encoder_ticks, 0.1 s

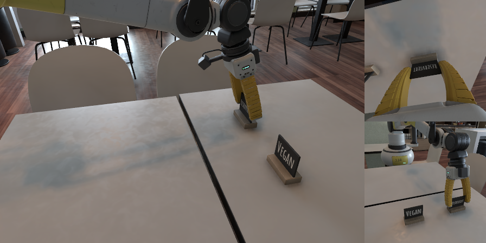R joints -10 79 105 -3 73 11, 895 141 790, 29 0 -96, 0 100 0, 73. Torso joints 59. Camera 601 -419 1149, 16 82 -55, 98 -21 -2
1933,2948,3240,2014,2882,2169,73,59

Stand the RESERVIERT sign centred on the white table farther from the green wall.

1933,2943,3240,2014,2882,2169,67,59
